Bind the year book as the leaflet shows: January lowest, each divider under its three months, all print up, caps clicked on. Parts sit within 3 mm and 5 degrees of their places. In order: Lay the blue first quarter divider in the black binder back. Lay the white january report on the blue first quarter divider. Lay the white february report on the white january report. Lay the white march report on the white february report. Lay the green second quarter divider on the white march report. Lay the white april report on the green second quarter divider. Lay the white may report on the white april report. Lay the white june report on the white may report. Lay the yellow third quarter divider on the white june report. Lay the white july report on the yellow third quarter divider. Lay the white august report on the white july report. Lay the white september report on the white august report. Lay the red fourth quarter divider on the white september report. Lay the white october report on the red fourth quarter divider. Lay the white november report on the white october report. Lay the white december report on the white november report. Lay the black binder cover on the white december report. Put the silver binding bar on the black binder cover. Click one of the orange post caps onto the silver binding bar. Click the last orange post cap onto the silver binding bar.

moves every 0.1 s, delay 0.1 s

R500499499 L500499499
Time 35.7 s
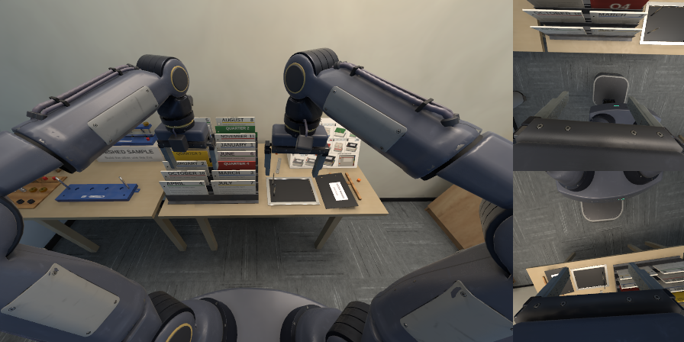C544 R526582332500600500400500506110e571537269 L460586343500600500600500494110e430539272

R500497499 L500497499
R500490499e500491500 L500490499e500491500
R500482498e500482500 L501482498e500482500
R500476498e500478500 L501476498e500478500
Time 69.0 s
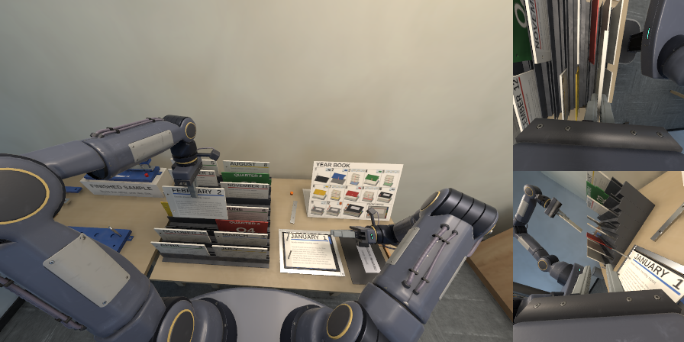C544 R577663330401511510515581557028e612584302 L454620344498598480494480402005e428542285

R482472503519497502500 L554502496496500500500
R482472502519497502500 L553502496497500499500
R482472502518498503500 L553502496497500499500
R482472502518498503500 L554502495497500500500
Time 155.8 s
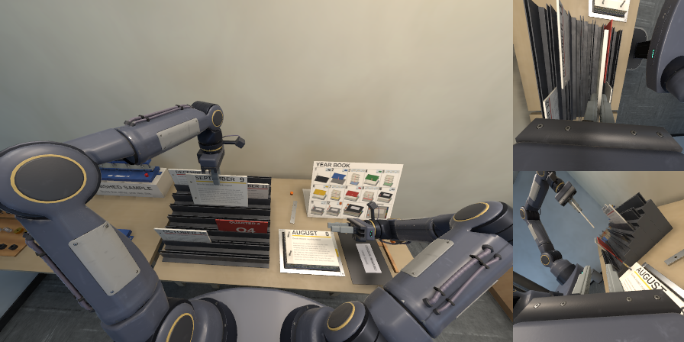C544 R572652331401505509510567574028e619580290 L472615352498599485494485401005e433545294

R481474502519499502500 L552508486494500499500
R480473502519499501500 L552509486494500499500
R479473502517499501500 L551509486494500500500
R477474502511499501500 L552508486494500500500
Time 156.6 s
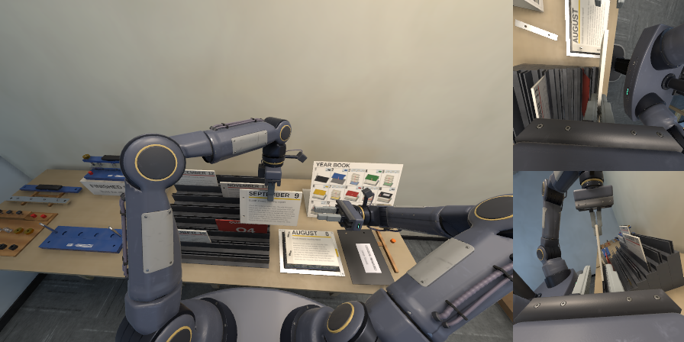C544 R555633334400500507506534594028e613568285 L517623340497595468494468406005e458553312

L504500498
hold
hold
R490500499
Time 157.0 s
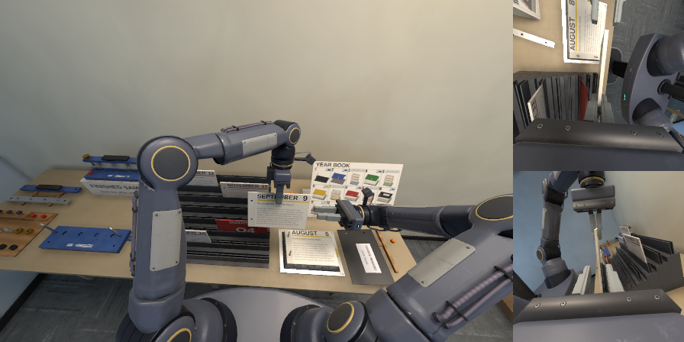C544 R555632334400500507507534594028e612568285 L522624339498594466494466406005e461555313

R480500499
R474499500
R474499500
R475499500
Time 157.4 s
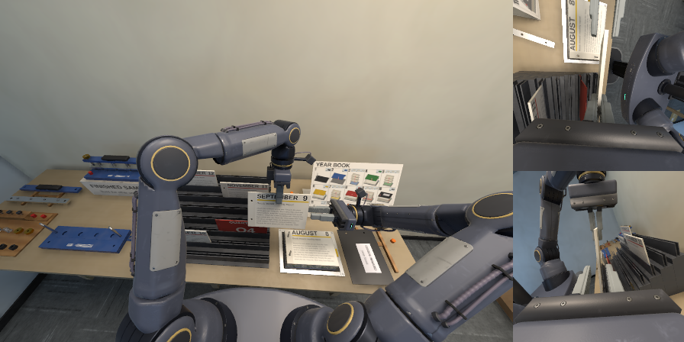C544 R550633334400500507506534594028e611567287 L522624339498594466494466406005e461555313

R479500500
R487500500
R495499499
hold
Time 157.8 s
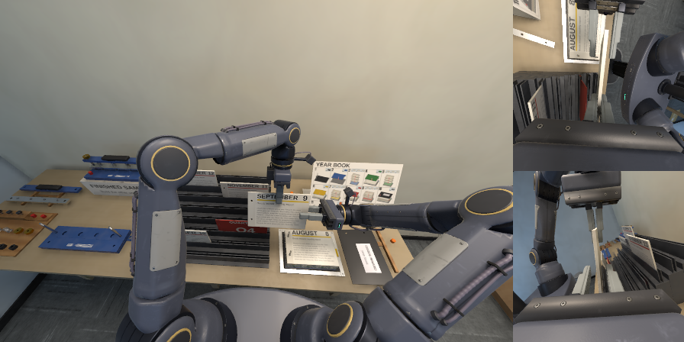C544 R540633335400500507506534594028e610567289 L522624339498594466494466406005e461555313

R499499499500500500472
hold
hold
hold
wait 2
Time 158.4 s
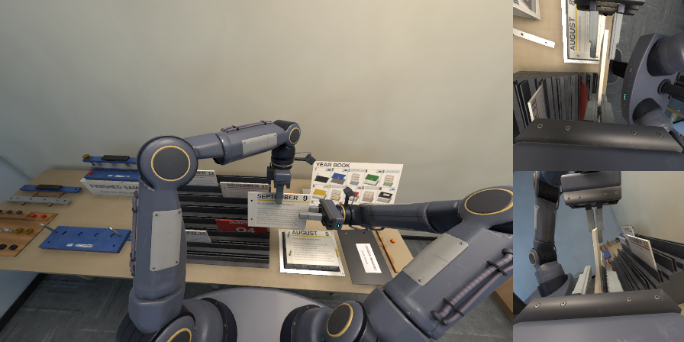C544 R540633335400500507506534594018e610567289 L522624339498594466494466406005e461555313

hold
hold
L499499499500500500521
hold
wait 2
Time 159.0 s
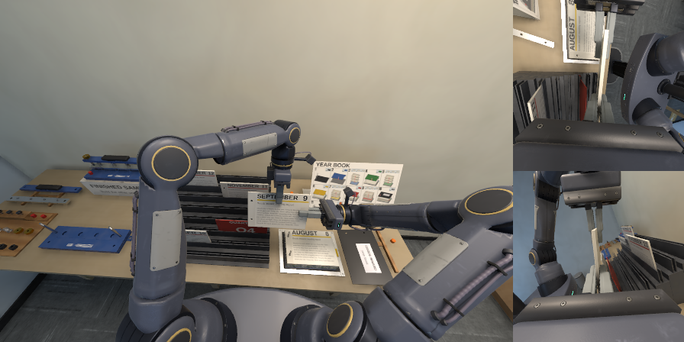C544 R540633335400500507507535594005e610567289 L522624339498594466494466406005e461555313

hold
hold
R500501498 L498497500
R504511494498500500500 L497485504501500500500
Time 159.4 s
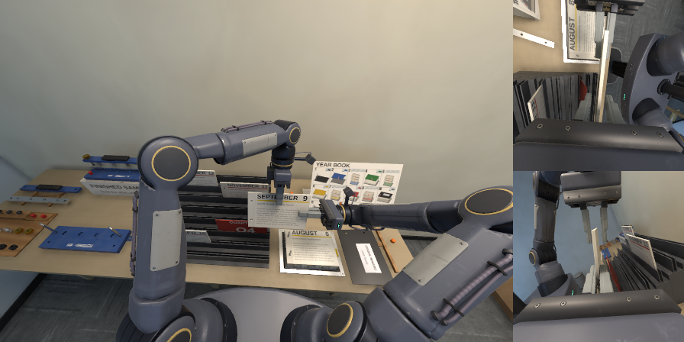C544 R540633335400500507506535594005e610567289 L522624339498594466494466406026e461555313

R511521490494500500500 L493477508502500500500
R521520490488501500500 L480494506506500499500
R529514492483501499500 L466518502510500499500
R532511492481501499500 L458529497512500499500
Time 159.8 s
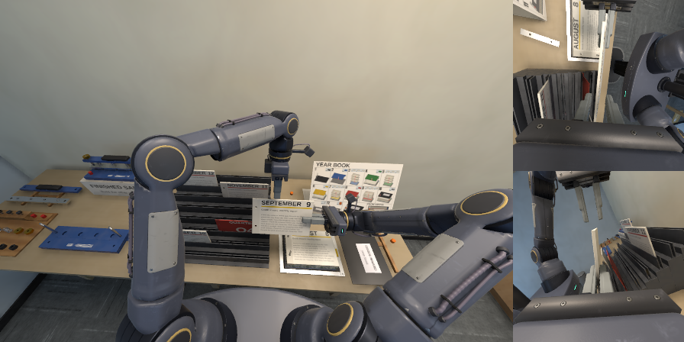C544 R544639332400501507507541591005e612571290 L520618342498595468493468405026e458553311

R532510493482501499500 L459532496512500500500
R534510494481502499500 L459533497512500500500
R533510494481502499500 L461533497511500499500
R531511494481501499500 L463535497510500499500
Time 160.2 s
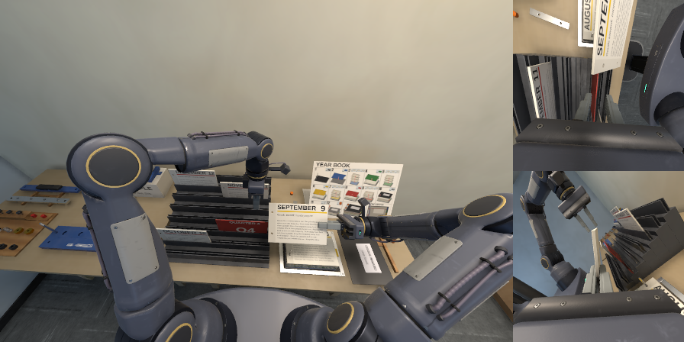C544 R558644329400505508509564576005e614572288 L504631341499599485493485401026e445547302

R529512495482501499500e508511501 L468537497509500500500
R525513496482501499500 L481535498506500500500
R520514498482502499500 L494528499
R514516499481502499500 L499516499
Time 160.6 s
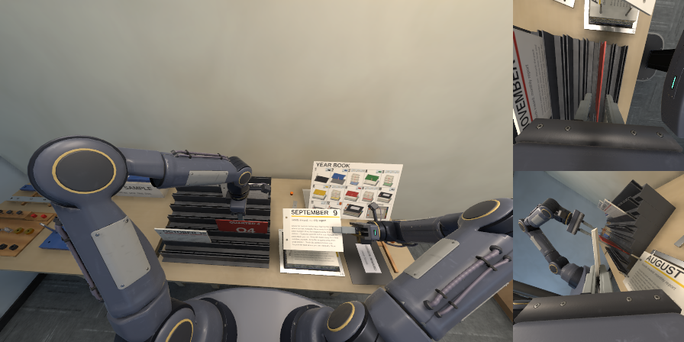C544 R574651327401509509512585551005e617576289 L489649341500600500493500400026e439546299

R510517499481501499500
R505517500482501499500
R502519501482501499500
R500519501482501499500
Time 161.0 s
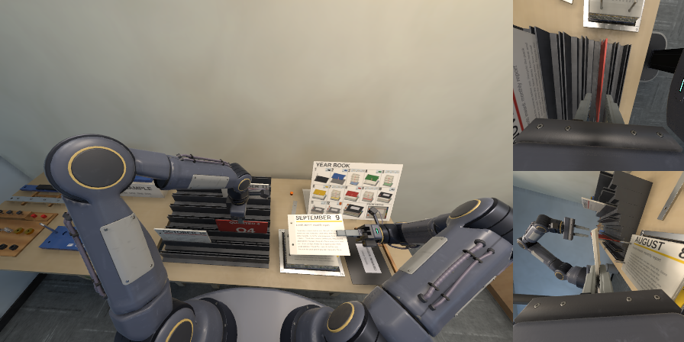C544 R579659327401513508515596525005e617581293 L489653341500600500493500400026e440547301

R500519501483502499500
R499519501489501500500
R499519500494500500500
R499512499
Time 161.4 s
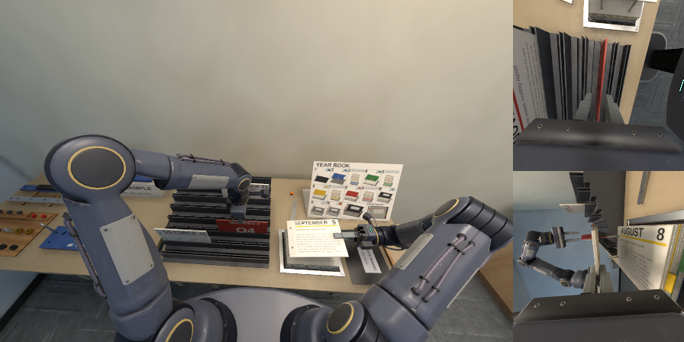C544 R579668328401515506516599501005e617587298 L489653341500600500493500400026e440547301

hold
R499499499
hold
R499500499 L499501499
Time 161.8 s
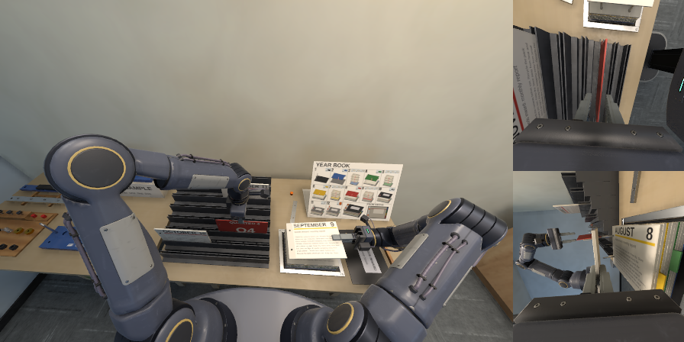C544 R579671328401516506516599499005e618590299 L489653341500600500493500400026e440547301

R499504500 L499507499
R499509500 L498514499
R499513500 L498518500
R499515500 L499518500
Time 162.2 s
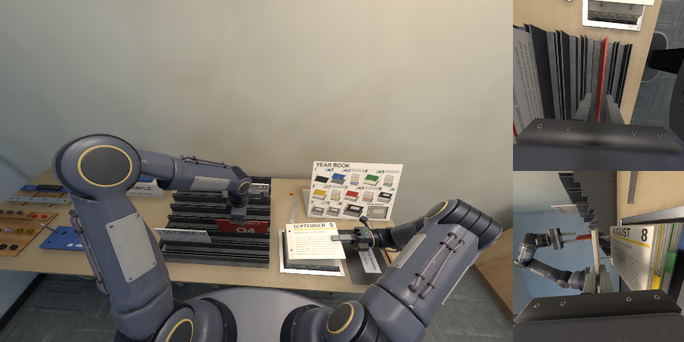C544 R579674328401516506516599499005e618592300 L489657341500600500493500400026e441548303

R499520499 L499517499
R499522499 L499515498
R498514499 L499509499
R499504499 L499503499
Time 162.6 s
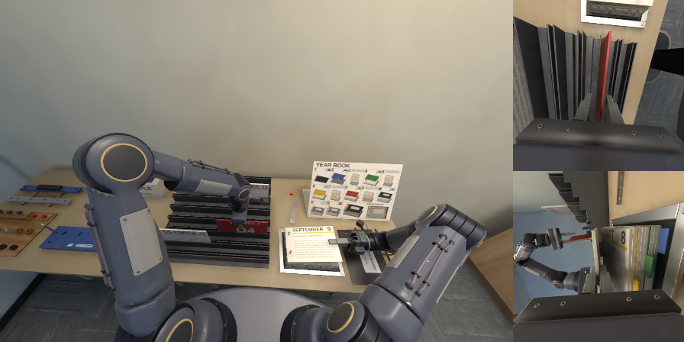C544 R579683328401516506516599499005e619600302 L489665340500600500493500400026e443550307

hold
R499499499 L499499499500500500474
hold
hold
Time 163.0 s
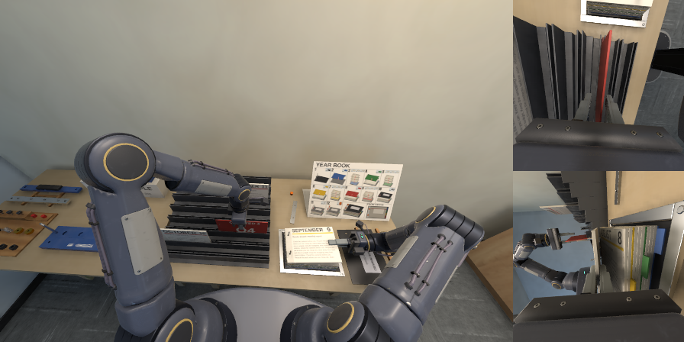C544 R579683328401516506516599499005e619601302 L489665341500600500493500400026e444551308

hold
hold
hold
R499499499500500500532
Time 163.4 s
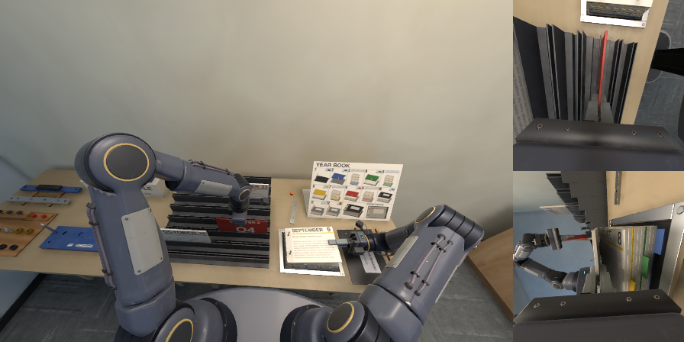C544 R579683328401516506516599499005e619601302 L489665341500600500493500400003e444551308

hold
hold
hold
hold
hold
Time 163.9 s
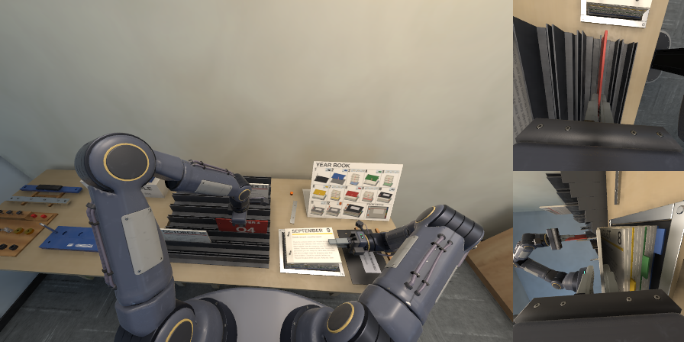C544 R579683328401516506516599499017e619601302 L489665341500600500493500400003e444551308

R499499499
hold
R501499499 L499497499
R515499498 L499484499
R529498497500500500491 L499468499
